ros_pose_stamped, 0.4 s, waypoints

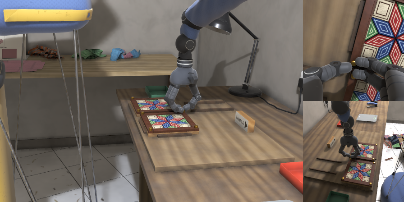R 569 140 45, 0 -1 -100, -100 -4 0, 3, tips 0 -15 159, 15 13 160, -15 9 159. Camera 3 -1044 497, 33 89 -30, 94 -34 3
pose: {position: {x: 0.5688, y: 0.1395, z: 0.0454}, orientation: {x: 0.723, y: -0.691, z: 0.003, w: 0.003}}
gripper: {position: 0.0033}
thumb: {thumb_x: 0.0000, thumb_y: -0.0148, thumb_z: 0.1587}
index: {index_x: 0.0152, index_y: 0.0133, index_z: 0.1602}
middle: {middle_x: -0.0152, middle_y: 0.0087, middle_z: 0.1591}

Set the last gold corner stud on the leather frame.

pose: {position: {x: 0.5692, y: 0.1395, z: 0.0444}, orientation: {x: 0.723, y: -0.691, z: 0.003, w: 0.002}}
gripper: {position: 0.0020}
thumb: {thumb_x: 0.0000, thumb_y: -0.0148, thumb_z: 0.1596}
index: {index_x: 0.0152, index_y: 0.0123, index_z: 0.1602}
middle: {middle_x: -0.0152, middle_y: 0.0094, middle_z: 0.1592}
